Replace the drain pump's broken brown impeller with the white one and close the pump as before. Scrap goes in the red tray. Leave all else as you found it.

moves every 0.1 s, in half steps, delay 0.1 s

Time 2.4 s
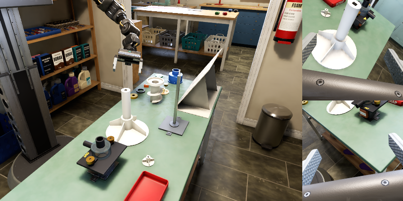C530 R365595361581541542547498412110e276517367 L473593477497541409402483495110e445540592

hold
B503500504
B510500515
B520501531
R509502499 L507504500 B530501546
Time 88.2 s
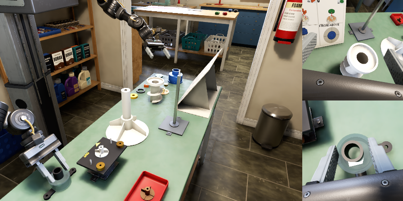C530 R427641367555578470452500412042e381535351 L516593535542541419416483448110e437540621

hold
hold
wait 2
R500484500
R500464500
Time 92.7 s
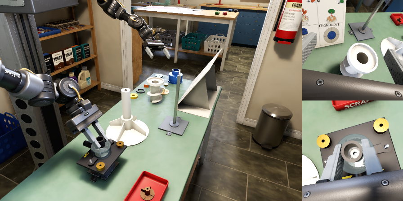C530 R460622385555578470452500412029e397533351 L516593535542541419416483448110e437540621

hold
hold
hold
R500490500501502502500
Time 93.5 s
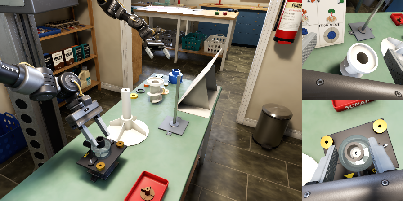C530 R460617385552580470449501414048e396530349 L516593535542541419416483448110e437540621

R498466501512510512500
R501468502512510512500e515500505
R502468503510512513500e539506511
R508468505510512513500e559502516
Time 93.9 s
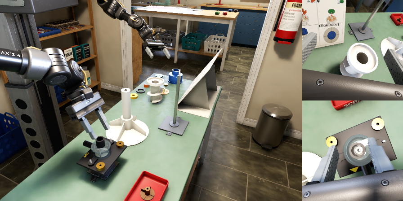C530 R460610386544586473443504418048e395528348 L516593535542541419416483448110e437540621

R509468504511512514495e565494515
R521478511515514517500e575488520
R533492520516518519493e584486524
R540516525518520522500e583488530
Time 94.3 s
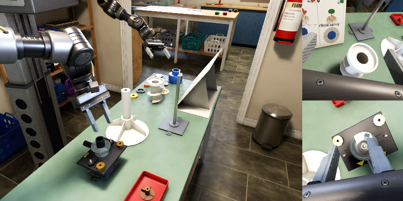C530 R463604388533592478435505424041e407527351 L516593535542541419416483448110e437540621

R539538526519522524497e573488529
R532554523521522523500e555500530
R528558520521522520500
R519560517521520520500
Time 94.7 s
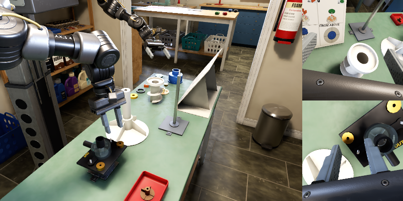C530 R471613393515598487424503436038e421525357 L516593535542541419416483448110e437540621

R513558513518518519500
R506548510514514515500
R504534507511510510500
R502518503508506505500
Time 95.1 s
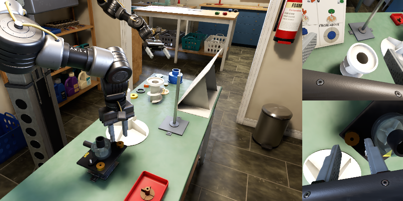C530 R473624395502600498416500445038e426530363 L516593535542542419416483448110e437540621

R498506501
hold
hold
R500500500
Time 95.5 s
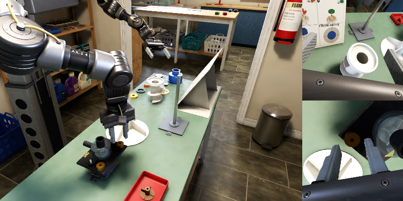C530 R473625395500600500415500447038e427531364 L516593535542541419416483448110e437540621

R500504500
R500512500
R500520500
R500526500
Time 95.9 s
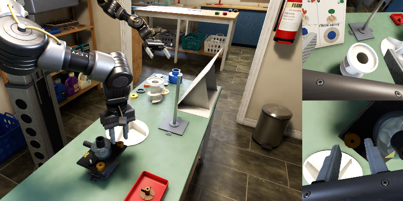C530 R473627395500600500415500447038e427532365 L516593535542541419416483448110e437540621

R500526500
R500520500
R500512500
hold
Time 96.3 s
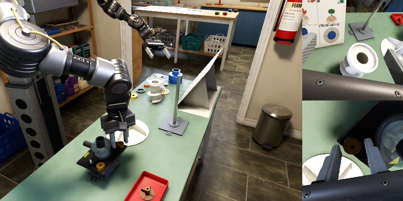C530 R473631395500600500415500447038e427534366 L516593535542541419416483448110e437540621

hold
R500500500500500500478
hold
hold
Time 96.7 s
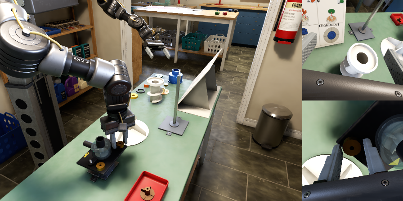C530 R473632395500600500415500447028e427534367 L516593535542541419416483448110e437540621

hold
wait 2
R498480501500508500500
R497462502500518500500
R486450508500528500500
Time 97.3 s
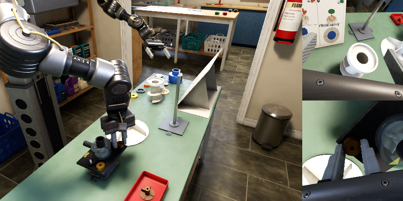C530 R473631395500600500414500448026e427534366 L516593535542541419416483448110e437540621

R473452514498536501500
R460470519500538500500
R457496521500536500500e482502490
R467516515501526502500e491502496
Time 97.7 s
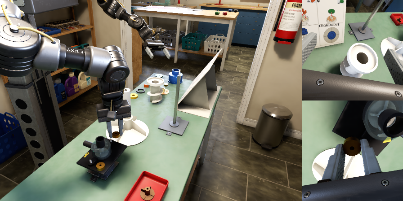C530 R468622398501600499405501470026e423532363 L516593535542541419416483448110e437540621

R486520508500516500500
R497514502
hold
hold
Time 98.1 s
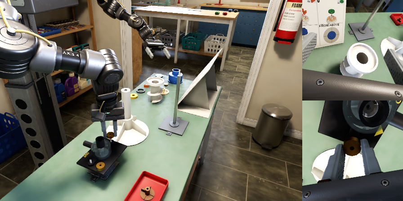C530 R464625400501600500402500483026e422533362 L516593535542541419416483448110e437540621

hold
R500502500
R500504500
R500508500
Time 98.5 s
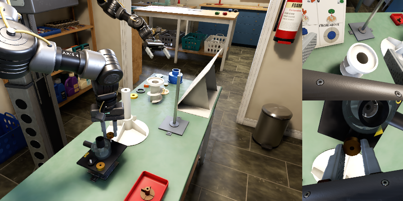C530 R464625400501600500402501482026e422533362 L516593535542541419416483448110e437540621

R500510500
R498512501
R498512501
R500514500
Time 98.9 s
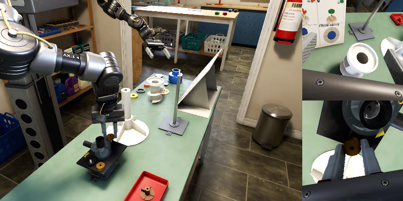C530 R464627400501600500402501482026e422534363 L516593535542541419416483448110e437540621

R500512500
hold
hold
R500502500500546500500
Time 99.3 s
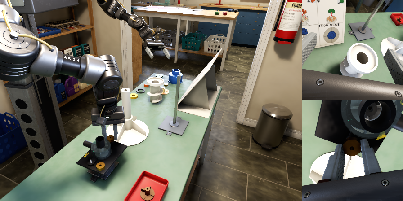C530 R464629400501600499402500482026e421535364 L516593535542541419416483448110e437540621

R503502501500592500500e497512507
R503502501500616500500
R503502501500618500500
R503502498500618500500
